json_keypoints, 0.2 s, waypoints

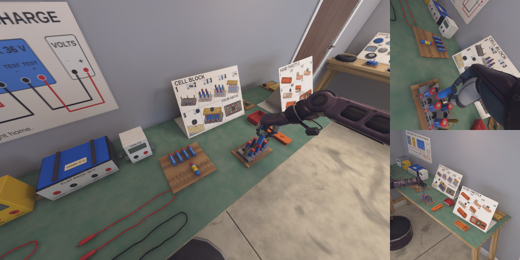R 533 -194 147, 6 2 -100, 26 97 4, 7, tips 12 25 104, 13 52 105, 6 37 56, -8 35 50, -18 34 45. Base. Camera 132 12 527, 70 12 -70, 17 -99 0
{"arm": {"points": [526.3, -196.8, 266.4, 529.7, -206.8, 146.1, 536.6, -181.0, 147.1], "thumb": [12.0, 25.4, 103.9], "index": [12.9, 52.4, 105.1], "middle": [5.9, 37.0, 56.1], "ring": [-8.2, 35.0, 50.1], "little": [-18.2, 33.6, 45.5]}, "base": [0.0, 0.0, 0.000]}

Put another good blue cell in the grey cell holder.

{"arm": {"points": [523.3, -197.6, 237.5, 531.6, -203.5, 117.5, 536.7, -184.2, 118.6], "thumb": [12.3, 28.9, 102.9], "index": [13.9, 48.5, 104.1], "middle": [5.8, 37.0, 55.8], "ring": [-8.3, 35.0, 49.5], "little": [-17.7, 33.8, 45.1]}, "base": [0.1, 0.1, 0.000]}
